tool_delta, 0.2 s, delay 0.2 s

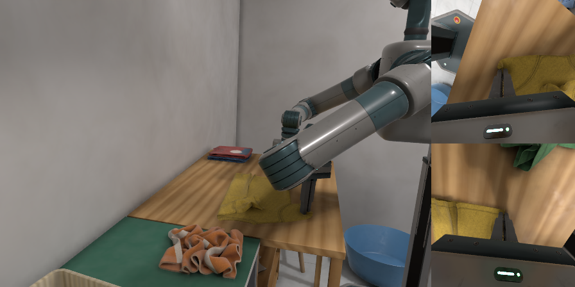R 302 480 1319, -5 100 1, 97 5 -22, 4. L 310 480 1012, -5 100 -2, -94 -6 -33, 4. Base. Camera 1254, 0 24 97, 100 -1 0

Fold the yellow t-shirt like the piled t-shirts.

R500491489490501500496 L490519468511503521496 B500500500
